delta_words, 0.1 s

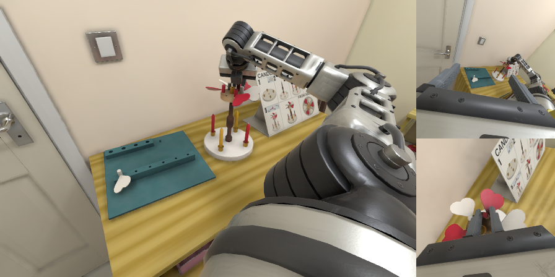R 109 229 632, 17 75 63, 96 2 -28, 19. L -346 -14 -64, 9 17 98, 98 -20 -5, 110. Base. Head -58 37. Camera 486, 0 60 80, 100 0 0

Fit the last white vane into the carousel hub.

R left 1 up 11 near 4 L right 0 B500500500
